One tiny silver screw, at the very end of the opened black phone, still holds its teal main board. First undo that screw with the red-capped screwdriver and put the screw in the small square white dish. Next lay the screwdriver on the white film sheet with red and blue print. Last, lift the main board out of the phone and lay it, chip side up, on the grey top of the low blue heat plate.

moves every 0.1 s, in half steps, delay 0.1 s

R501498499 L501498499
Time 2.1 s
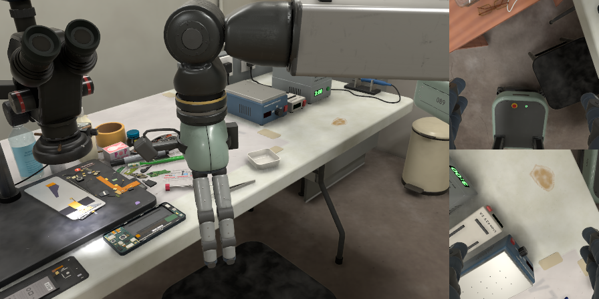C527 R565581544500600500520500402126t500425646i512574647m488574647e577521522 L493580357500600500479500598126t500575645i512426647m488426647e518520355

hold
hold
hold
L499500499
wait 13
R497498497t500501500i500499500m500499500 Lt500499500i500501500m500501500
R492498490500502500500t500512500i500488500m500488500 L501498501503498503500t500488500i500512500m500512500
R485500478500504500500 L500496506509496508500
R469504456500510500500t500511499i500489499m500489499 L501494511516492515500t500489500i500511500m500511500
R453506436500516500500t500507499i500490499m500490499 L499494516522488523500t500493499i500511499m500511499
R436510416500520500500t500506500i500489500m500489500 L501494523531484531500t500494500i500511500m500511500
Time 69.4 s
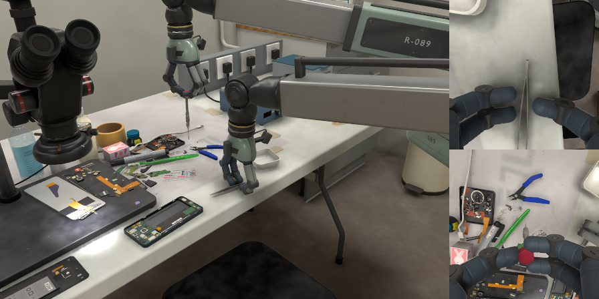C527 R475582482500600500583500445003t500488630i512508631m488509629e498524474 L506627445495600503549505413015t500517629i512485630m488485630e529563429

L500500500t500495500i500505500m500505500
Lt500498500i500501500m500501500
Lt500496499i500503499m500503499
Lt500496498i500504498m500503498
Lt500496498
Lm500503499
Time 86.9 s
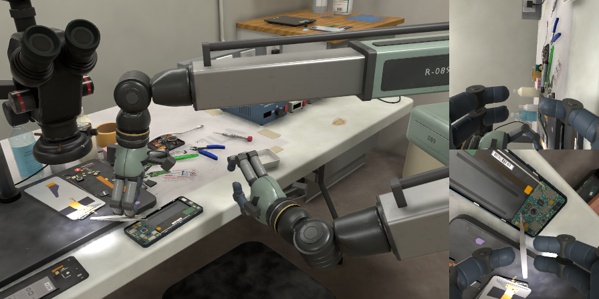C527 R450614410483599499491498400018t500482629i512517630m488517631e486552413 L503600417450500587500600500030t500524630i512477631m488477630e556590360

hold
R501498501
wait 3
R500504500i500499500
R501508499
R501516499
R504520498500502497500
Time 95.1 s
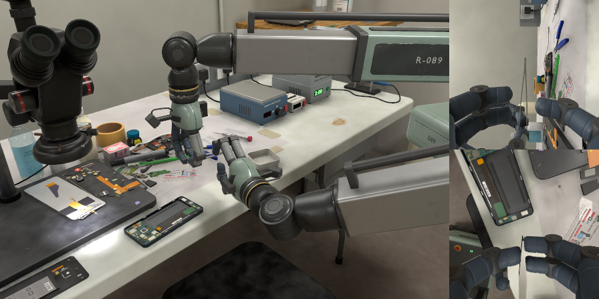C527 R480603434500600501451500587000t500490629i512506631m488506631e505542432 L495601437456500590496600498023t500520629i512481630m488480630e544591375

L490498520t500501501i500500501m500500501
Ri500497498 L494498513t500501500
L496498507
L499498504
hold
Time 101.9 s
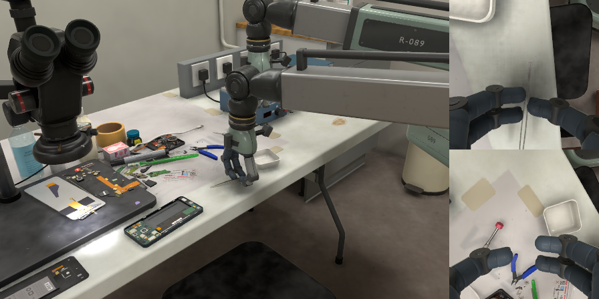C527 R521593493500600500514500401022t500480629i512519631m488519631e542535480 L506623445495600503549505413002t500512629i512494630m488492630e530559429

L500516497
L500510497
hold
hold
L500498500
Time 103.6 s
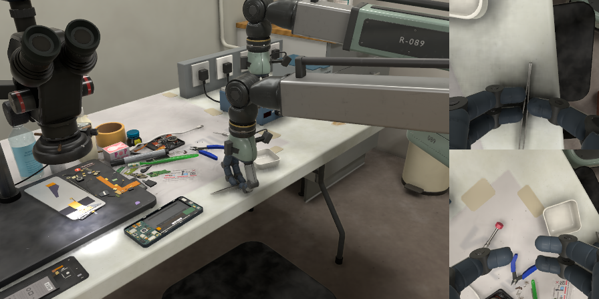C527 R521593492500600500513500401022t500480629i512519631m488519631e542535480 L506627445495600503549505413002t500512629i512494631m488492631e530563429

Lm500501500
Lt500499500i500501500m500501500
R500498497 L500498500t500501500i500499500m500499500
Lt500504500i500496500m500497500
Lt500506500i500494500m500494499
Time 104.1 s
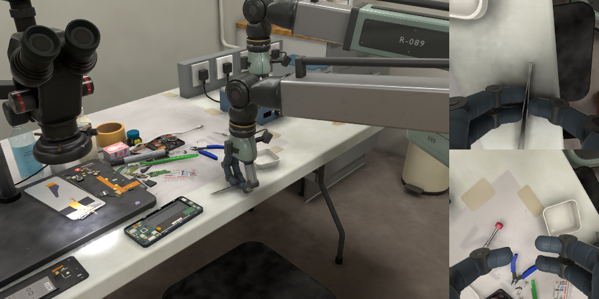C527 R521593492500600500513500401022t500480629i512519631m488519631e542535480 L506627445495600503549505413003t500512629i512493631m488491631e530563429

Lt500507500i500490499m500492499
Lt500507501i500492500m500494500
Li500495500m500497500
L500496497t500504501i500499500
L500490497
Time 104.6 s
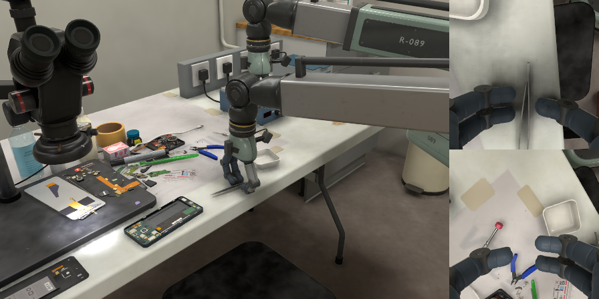C527 R521593492500600500513500401022t500480629i512519631m488519631e542535479 L506627446495600503549505413020t500521629i512484631m488484631e530563429

L500480497
L500464494t500497500
Rt500502500i500499500 L498452487504500504500t500503500i500493500m500493500
R498500490501498499500t500504499i500498499m500498499 L491446457514500515500t500513501i500481504m500481504
R495504479501496499500t500503500i500497500m500497500 L480448423526500528500t500517509i500477514m500477514
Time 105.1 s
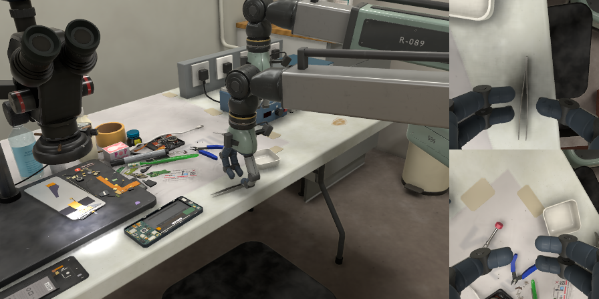C527 R520593492500600500513500401021t500481629i512519631m488519631e542535479 L506620444494600505549507413024t500522630i512481631m488481631e530559428

R489512458500492500500i500499499m500498499 L475452397533500538500t500519514
R483518439500488500500t500502499i500498499m500498499 L470456387538496542500i500491508m500491508
R477526418500482500500t500498500i500500501m500500501 L469462394542484537500i500495503m500495503
R472532402500478500500t500500499i500499500m500499500 L468472404545470530500
R469536394500476500500t500501500i500498500m500498500 L467482420555454520500
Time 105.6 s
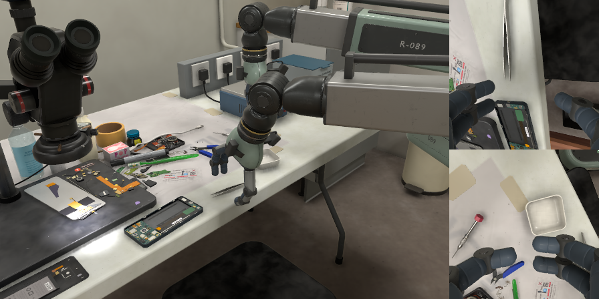C527 R517598480500600501522501402016t500483629i512517630m488516630e540538471 L499611423466590529547543422068t500544645i512459644m488459644e541554398

R467536390500474500500t500499501i500500501m500499500 L467492432560444511500
R467536390500474500500t500501500i500499499m500499499 L464496438567440504500
R467536390499476501500t500500501i500500501m500500501 L464498441572440498500
R469536394499476501500 L466498439578444495500
R472538402499478501500 L466500439579448493500
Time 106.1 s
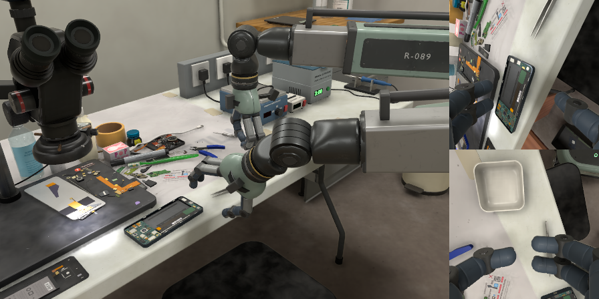C527 R510606456500600501540501409015t500483629i512515630m488515630e535545452 L491609409445568549566571477069t500544644i512457645m488457645e548562375

R481540429499484499500 L464500441582452490500
R488542457 L464500444583458489500
R495542482500496500500i500500499 L464500444586464486500
R498538493 L463500442588468485500
R501528499 L463498442591474482500
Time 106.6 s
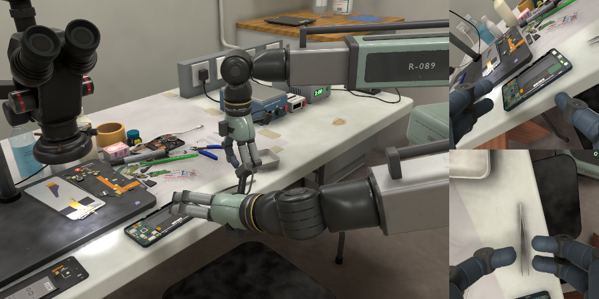C527 R506616444500600501549501413015t500483630i512515631m488515631e531554440 L482608396430534562569554548069t500544644i512457645m488457645e549580355

R500518500 L463498442591478482500
R500510500 L466496448584486484500
L471496455572490486500
L480498468552496490500
L486498479535498494500
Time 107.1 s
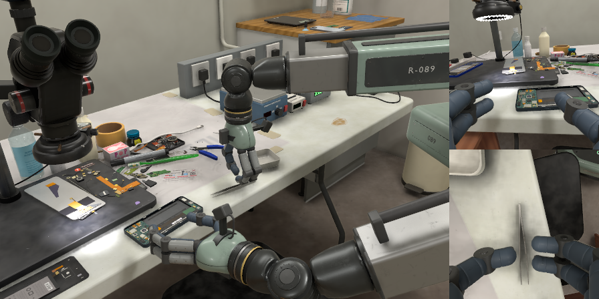C527 R506619444500600501549501413015t500483630i512515630m488515631e531556440 L475608385425506566566510574069t500544644i512457645m488457645e545593346

L492498490518500498500
L497496494508500500500
L500498497
hold
hold
hold
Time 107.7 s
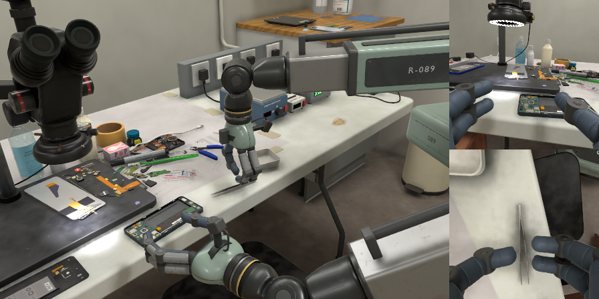C527 R506619444500600501549501413015t500483630i512515630m488515631e531556440 L474608383425500566566500575069t500544644i512457645m488457645e543597343

hold
L500498503
hold
L500498503
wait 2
R501502501
R501508501
R502520504
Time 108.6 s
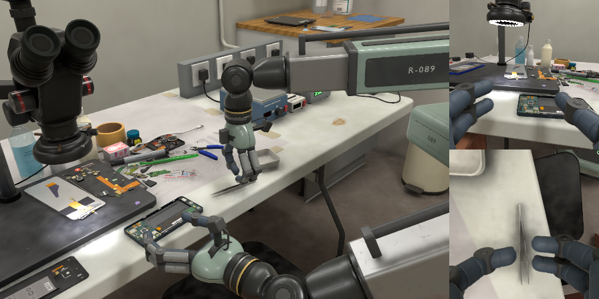C527 R506619444500600501549501413015t500483630i512515630m488515631e531556440 L474607384425500566566500575069t500544644i512457645m488457645e543597344

R502526504
R502528504
R501524501
R500518500
R500514500500498500500
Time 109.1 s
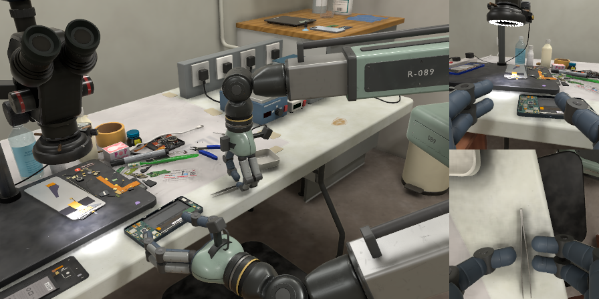C527 R507625445500600501549501413015t500483630i512516630m488515631e531561441 L474608384425500566566500575069t500544644i512457645m488457645e543597344

R501510499
R501506499
hold
Rm500501500
R500500500t500505500i500495500m500496500
hold
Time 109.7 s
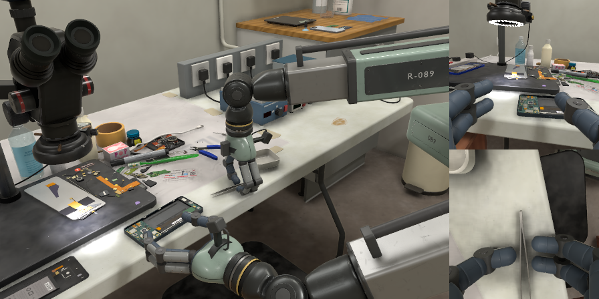C527 R507627445500600501550501413015t500483630i512516630m488515631e531562441 L474607384425500566566500575069t500544644i512457645m488457645e543597344

Rt500502500i500498500m500499500
Rt500501499i500499499m500498499
Rt500503498i500498499m500497499
Rt500504497i500497498m500496498
Rt500504498i500497499
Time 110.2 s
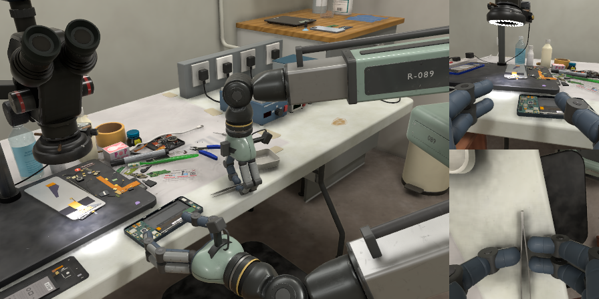C527 R507627445500600501550501413007t500488629i512512630m488511630e531562441 L474608384425500566566500575069t500544644i512457645m488457645e543597344

Ri500497499m500497499
hold
hold
Rt500502500
Ri500499500
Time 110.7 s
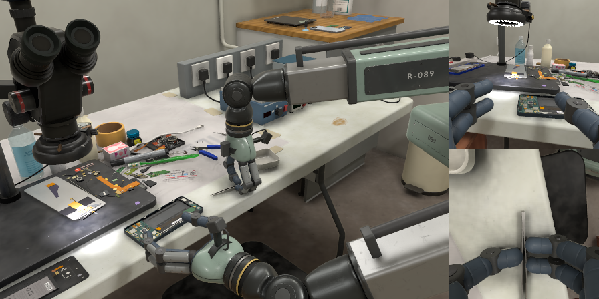C527 R507627445500600501550501413002t500490628i512509629m488509629e531562441 L474607384425500566566500575069t500544644i512457645m488457645e543597344

Rt500501500m500499500
R500500500
Ri500499500m500499500
R500502500t500500501
hold
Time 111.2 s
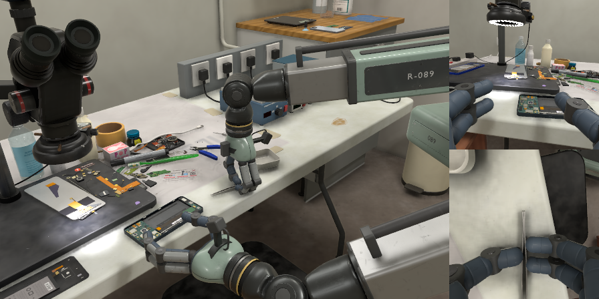C527 R507627445500600501550501413002t500490628i512510630m488509630e531562441 L474607384425500566566500575069t500544644i512457645m488457645e543597344

Ri500500501
Rm500500501 L500500500
hold
hold
hold
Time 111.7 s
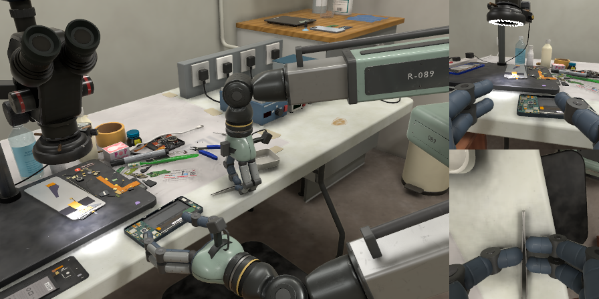C527 R507627445500600501550501413003t500490629i512510630m488509630e531562441 L474608384425500566566500575069t500544644i512457645m488457645e543597344

R501500499
R501498499
R501494499
R500490500
R500482500
R500474500
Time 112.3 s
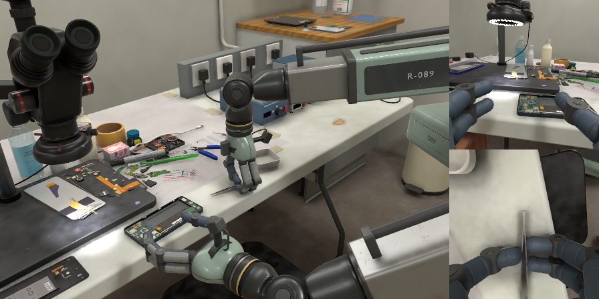C527 R507627445500600501550501413004t500489630i512510631m488510631e531562441 L474608384425500566566500575069t500544644i512457645m488457645e543597344

R501466499
R500460500
R499456499
R499456499500502500500
R491460492499512501500
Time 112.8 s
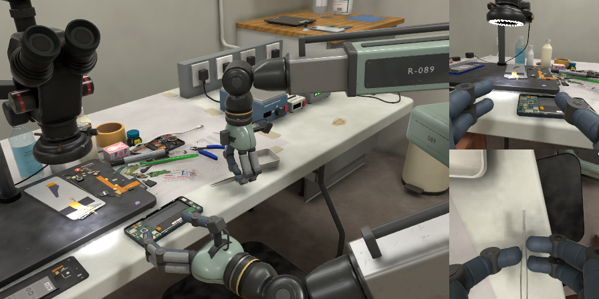C527 R507619445500600501550501413004t500489630i512510631m488510631e531555441 L474608384425500566566500575069t500544644i512457645m488457645e543597344

R482466484497526503500
R462476471495550506500
R447484460492570509500
R437490451489584509500
R434492448486588509500
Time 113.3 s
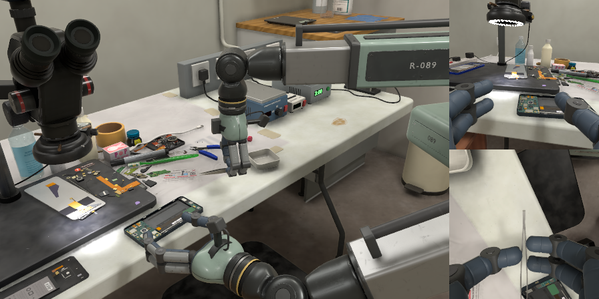C527 R501613441497600498526499403004t500489630i512510631m488510631e528551439 L474608384425500566566500575069t500544644i512457645m488457645e543597344

R434492448485588508500
R434492448485588508500
R434492448483588507500
R434490448481590507500
R434490448478588504500
